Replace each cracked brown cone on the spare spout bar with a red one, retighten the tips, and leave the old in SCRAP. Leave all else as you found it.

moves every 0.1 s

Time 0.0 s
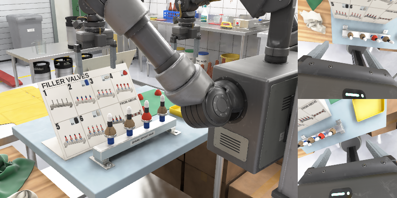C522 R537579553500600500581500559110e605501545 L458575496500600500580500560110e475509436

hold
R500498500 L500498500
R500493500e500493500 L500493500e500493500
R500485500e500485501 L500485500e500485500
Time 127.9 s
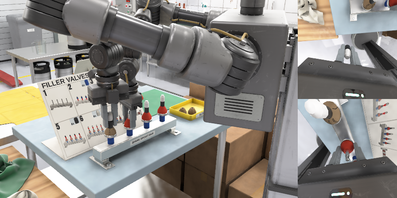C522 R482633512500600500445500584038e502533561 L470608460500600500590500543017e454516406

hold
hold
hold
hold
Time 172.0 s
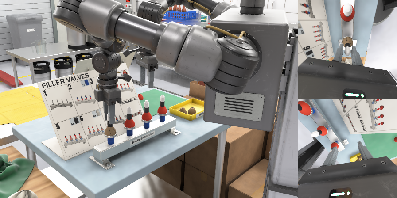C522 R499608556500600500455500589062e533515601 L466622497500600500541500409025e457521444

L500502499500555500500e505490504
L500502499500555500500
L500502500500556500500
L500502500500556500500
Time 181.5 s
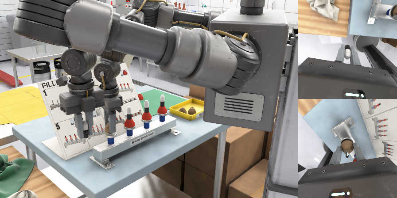C522 R466629497500600500455500589037e497533542 L455608444500600500581500558016e456518387

R502466501
R504460504
R507459508e509470510
R515466518e511472520
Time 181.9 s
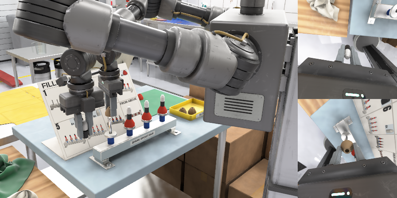C522 R467613499500600500455500589036e500522545 L454608444500600500581500558016e456518387

R523476527e513478532
R530488536e514487543
R533496540e516493547
R536500542e518496548
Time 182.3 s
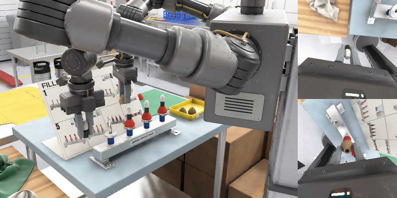C522 R478608512499600500455500589036e506516562 L455608445500600500581500558016e456518387

R536501542e521497547
R537500542e524496547
R537500542e526498544
R536500543e529498543
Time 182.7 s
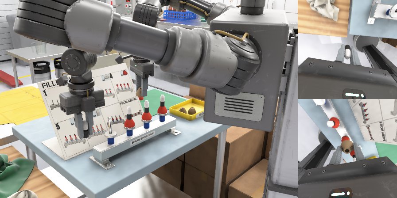C522 R495608531500600500455500589036e516515581 L455608444500600500581500558016e456518387

R536501544e532499543
R534500544
R533501545
R531505545
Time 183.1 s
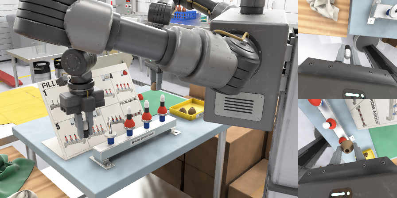C522 R510609550500600500455500589036e531515599 L455608445500600500581500558016e456518387

R529511544
R527519542e538518533
R526527539e536523530
R526533533
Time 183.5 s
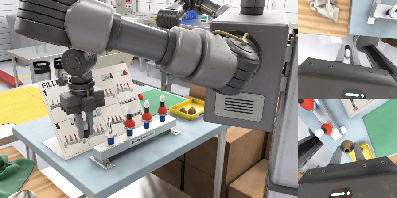C522 R521618566500600499455501589036e547523613 L455608445500600500581500558016e456518387

R526537530
R528539527
R530539526
R532534527
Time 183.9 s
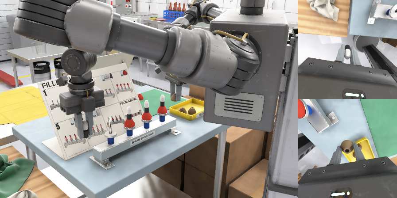C522 R533634578500600500455500589036e561537622 L455608445500600500581500558016e456518387

R534528529
R537520533e560517513
R538512537e567510509
R537506539
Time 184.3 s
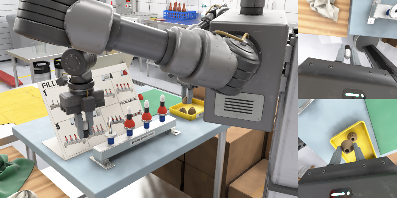C522 R548641592500600500455500590036e585545627 L455607445500600500581500558016e456518387

R535504539
R531506535
R525508528
R516509519
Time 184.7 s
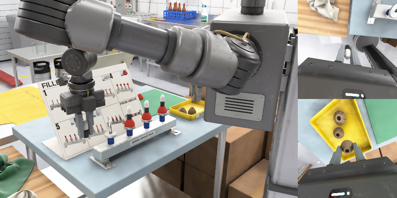C522 R560644605500600499456500590036e610549626 L455607445500600500581500558016e456518387

R508509510
R503506504
hold
hold
hold
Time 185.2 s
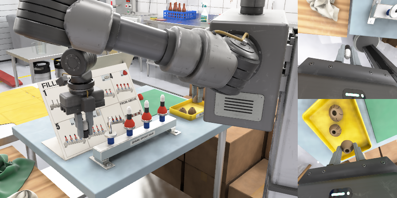C522 R561646607500600500455500590036e613550625 L455608445500600500581500558016e456518387

R498508501
R496516501
R496521501
R498521500e492507501
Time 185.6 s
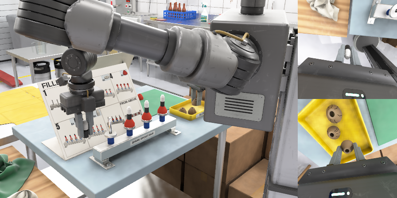C522 R560651607500600500455500590036e609551626 L455608445500600500581500558016e456518387

R500516500
R501510500
hold
hold
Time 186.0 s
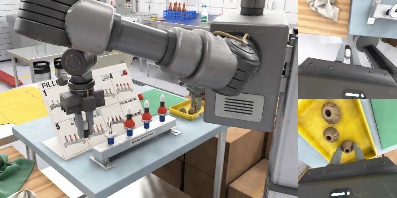C522 R560657608500600500455500590036e607553626 L455607445500600500581500558016e456518387

hold
hold
R500500500500500500514
R500500500500500500511
hold
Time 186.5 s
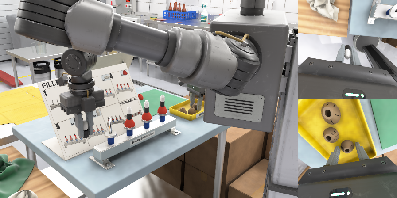C522 R560657608500600500455500590050e607553626 L455608445500600500581500558016e456518387

hold
R500499499
R500494499
R499486500500500500503
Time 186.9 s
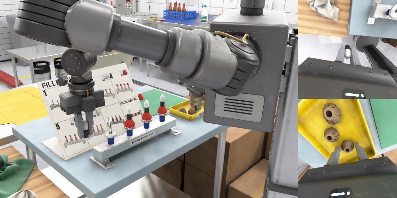C522 R560655608500600500455500590047e608553626 L455608445500600500581500558016e456518387

R496476503
R491469505500500500505
R480471510
R469478515
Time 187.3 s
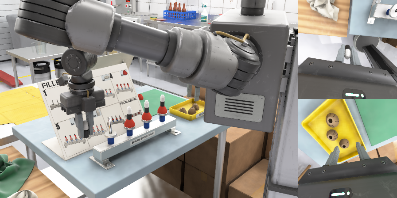C522 R554644611499600500455500590052e609550626 L455607444499600500581500558016e456518387

R458488521
R453497523500500499505
R450501524
R450500524
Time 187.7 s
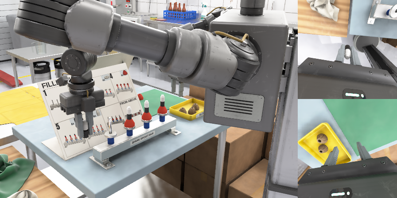C522 R535642620500600500455501590057e591548628 L455608445500600500581500558016e456518387

R451499524
R451500524500500501504e454496496
R450500524e452497492
R451501525e450498489
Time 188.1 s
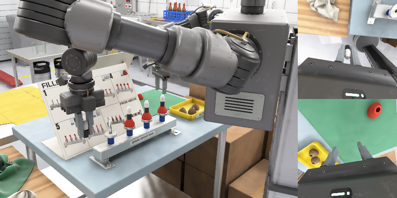C522 R517642629500600499455501590061e572547626 L455607445499600500581500558016e456518387

R452501524
R453500524501500500504
R456500522
R461501519
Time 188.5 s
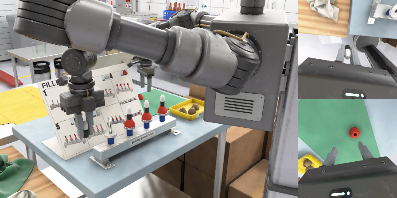C522 R495642640500600499455501589065e549548618 L455608445499600500581500558016e456518387

R470503515
R480505511
R490506506
R496505503
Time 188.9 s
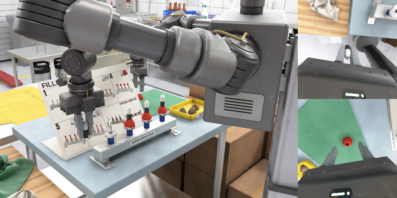C522 R488644644500600499455501589065e535553610 L454608445500600500581500558016e456518387

R500503502
R500501501
hold
hold
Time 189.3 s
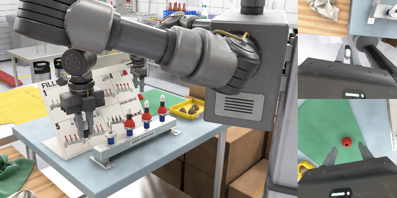C522 R488645644500600500455500589065e535554609 L455608445500600500581500558016e456518387

R501505500500500500503
R503511500500500500493
R503518500
R503522500500500500487
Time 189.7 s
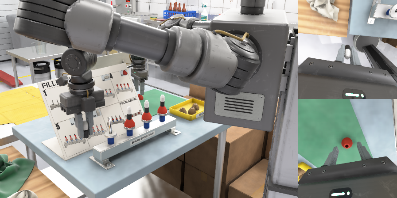C522 R489650644500600500455500589055e535557609 L455608445500600500581500558016e456518387

R502521500
R501517500
R500512500
R500507500
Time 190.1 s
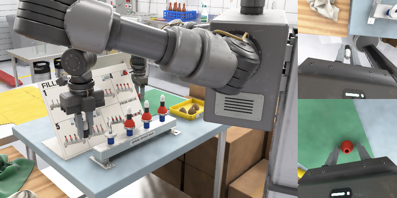C522 R489657644500600500455500589055e533562607 L455608445500600500581500558016e456518387

hold
R500500500500500500503
R500499500500500500470
hold
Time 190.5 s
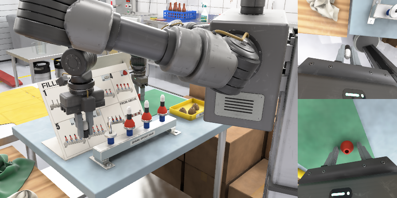C522 R489657644500600500455500589057e533563607 L455608445500600500581500558016e456518387

hold
R500500500
hold
hold
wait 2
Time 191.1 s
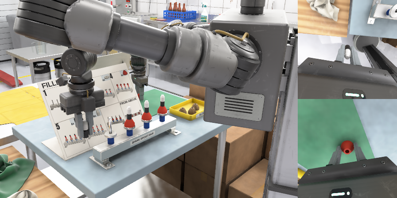C522 R489657644500600500455500589039e533563607 L455608445500600500581500558016e456518387

R500493500
R501485499
R503473495
R505464489
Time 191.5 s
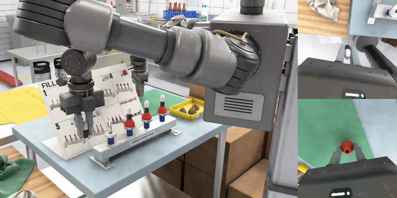C522 R489651643500600500455500589039e536558610 L454608445500600500581500558016e456518387

R509461478e529463521
R514464468e533467521
R518469458
R519474453
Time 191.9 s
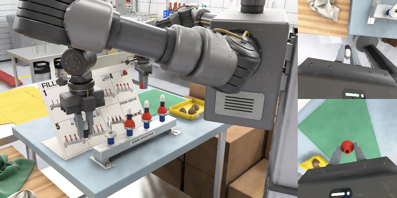C522 R495635629500600500455499589039e550545618 L455608445500600500581500558016e456518387

R520478451e525481510
R520479451e517479505
R520479450e512477502
R521479450e508480500
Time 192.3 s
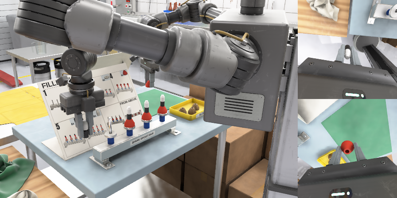C522 R503626609499600500455499589039e558537621 L455608445500600500581500558016e456518387

R521479450e505482499
R520479450e500479496
R519479450e494478493
R518480449e490481492
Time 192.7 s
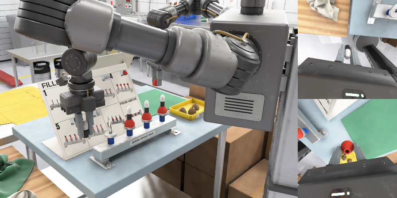C522 R511618588499600500455500589039e559528620 L455607445500600500581500558016e456518387

R515481448e483482488
R509483447
R501485446
R493487445
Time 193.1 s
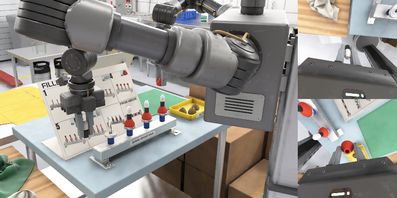C522 R514611566500600500455500589039e549521614 L455607445500600500581500558016e456518387

R484491447
R477495448500500500500e453487462
R471497450
R467498452
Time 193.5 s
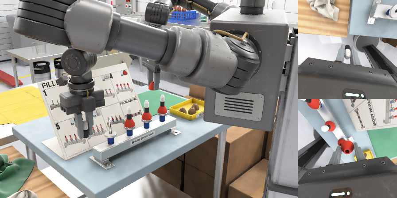C522 R504608546500600500455500590039e530516598 L455608445500600500581500558016e456518387

R466499453
R465500454
R465500455e469500455
R466500455e473499455
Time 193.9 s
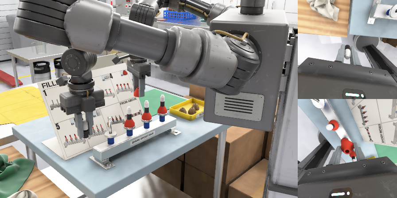C522 R491608529500600500455500590039e515516580 L455608445500600500581500558016e456518387

R466499455
R467500457
R469500460
R470500463
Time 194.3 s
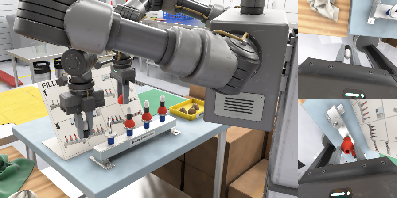C522 R475608509500600500455500589039e505518561 L455608444500600500581500558016e456518387

R475502468
R479505473e491505467
R484510480e493507474
R489513486e495508482
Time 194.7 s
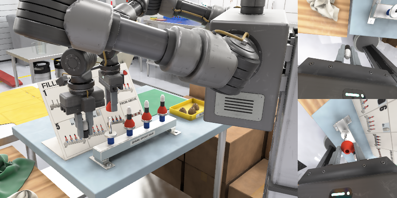C522 R467611498500600500455500589039e501520546 L455608444500600500581500558016e456518387

R494514493e496511491
R497512497e497509496
R499509499
R500505500
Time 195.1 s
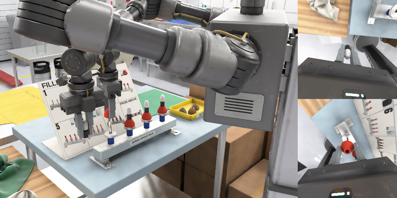C522 R466616497500600500455500589039e500524543 L455608445500600500581500558016e456518387

hold
hold
hold
R500501501
R500503501
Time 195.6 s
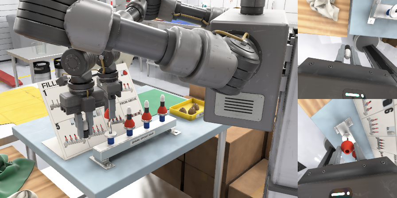C522 R466616497500600500455500589039e499524544 L455608445500600500581500558016e456518387

R500505500
R500506500
R500506500
R500505500
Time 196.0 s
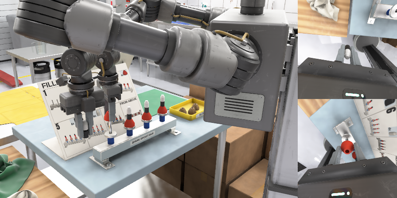C522 R466619497500600500455500589039e499526543 L455608444500600500581500558016e456518387

R500505500
R500505500
R501505500
R501505500
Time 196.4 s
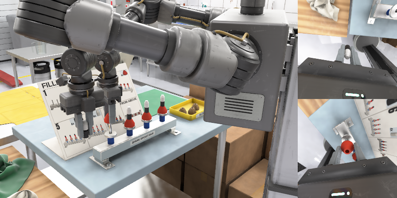C522 R466621497499600500455500589039e499527543 L455608444500600500581500558016e456518387

R501505500
R500499501
hold
hold
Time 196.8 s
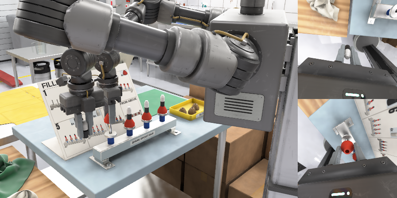C522 R465621497500600500455500589039e499528543 L455608444500600500581500558016e456518387

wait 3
R501501500
R501502500
hold
R501502500
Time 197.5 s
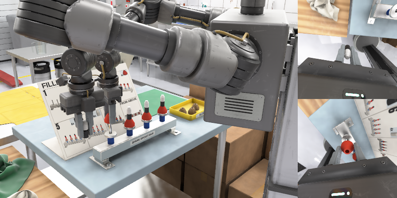C522 R466621497499600500455500589039e499528544 L455608444500600500581500558016e456518387

hold
R500502499
hold
R499501500
hold
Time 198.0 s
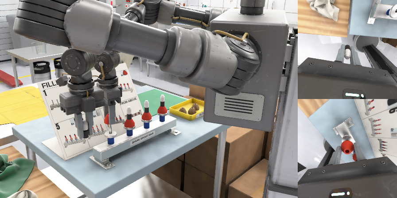C522 R465621497500600500455500589039e498528543 L455608444500600500581500558016e456518387

R500499501
hold
R500500502
R501500502
hold
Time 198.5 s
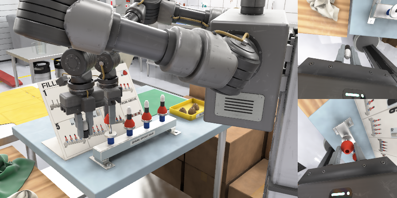C522 R465621497500600500455500589039e499528544 L455608444500600500581500558016e456518387

hold
R502500501
R501500501
hold
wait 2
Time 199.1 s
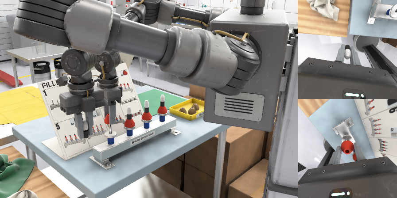C522 R466621497500600500455500589039e498528544 L455608444500600500581500558016e456518387

R500502500
hold
hold
hold
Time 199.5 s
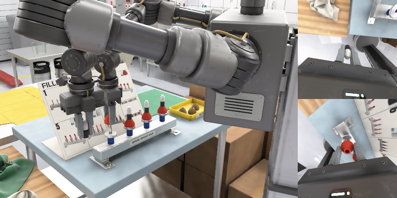C522 R466622497500600500455500589039e498529543 L455608445500600500581500558016e456518387

R500509501
R501517501
R501522500
R500521501
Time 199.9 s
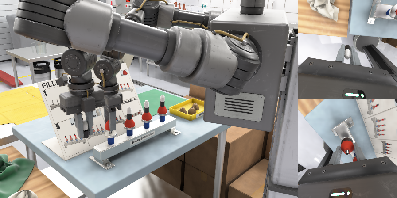C522 R466629497500600500455500590039e498533543 L455608444500600500581500558016e456518387

R500516501
R501510500
R501505500
hold
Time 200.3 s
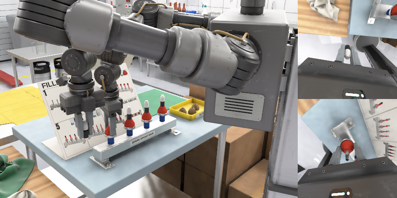C522 R466632497500600500455500589039e497536543 L455608444500600500581500558016e456518387

hold
hold
R500500501500500500514
R500500501500500500509
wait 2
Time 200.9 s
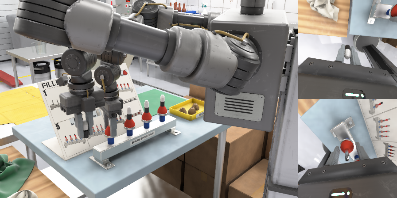C522 R466633497500600500455500589052e497537543 L455608444500600500581500558016e456518387

R500496500
R500490499
R501480500500500500508
R501468500e504476501
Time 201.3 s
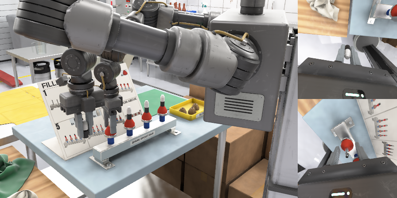C522 R466629497500600500455500589048e497534543 L455608444500600500581500558016e456518387

R502460503500500500513e507469505 L501500504
R505457509e509467511 L503500510e500491512
R510463518 L505499521500499500500e499487524
R515473530 L507498534e496490534
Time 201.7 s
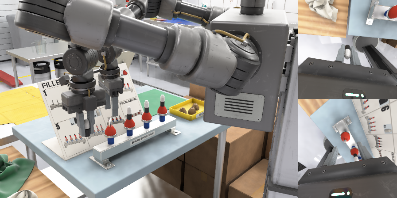C522 R468612500499600500455499589061e501521548 L456608448500600500581500559016e456515392

R521485539 L509500545500498500500e494496544
R524494546 L510500552500498500500e495497551
R525499547500500499504 L511500554500498500500e498498553
R526500547 L511500552500498500500e501500552
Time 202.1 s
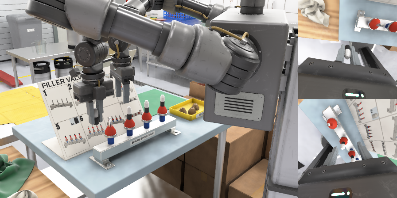C522 R476608515499600500455500589061e508517566 L459608466500600500580500561016e454514412

R527500547 L511499550501498500500e503501548
R526500547 L510499546501498500500e505501544
R526500547 L509502541501498500500
R525500546 L507505535500497500500
